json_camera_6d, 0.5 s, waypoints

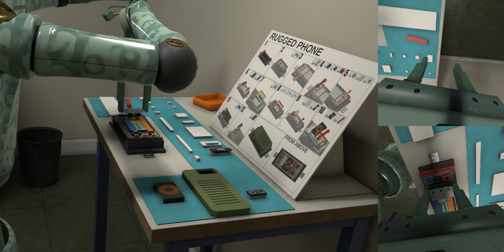R -137 -47 1133, -10 94 33, 93 -3 36, 51. L -168 -196 1393, -10 94 33, -23 -34 91, 58. Base. Camera 403, 10 -94 -33
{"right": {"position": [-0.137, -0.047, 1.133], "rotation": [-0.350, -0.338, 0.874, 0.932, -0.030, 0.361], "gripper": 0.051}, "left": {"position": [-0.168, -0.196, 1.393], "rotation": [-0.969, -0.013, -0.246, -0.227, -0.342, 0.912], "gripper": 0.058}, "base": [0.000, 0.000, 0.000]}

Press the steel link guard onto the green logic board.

{"right": {"position": [-0.140, -0.039, 1.136], "rotation": [-0.354, -0.327, 0.876, 0.931, -0.032, 0.364], "gripper": 0.041}, "left": {"position": [-0.168, -0.196, 1.392], "rotation": [-0.969, -0.013, -0.246, -0.227, -0.342, 0.912], "gripper": 0.058}, "base": [0.000, 0.000, 0.000]}
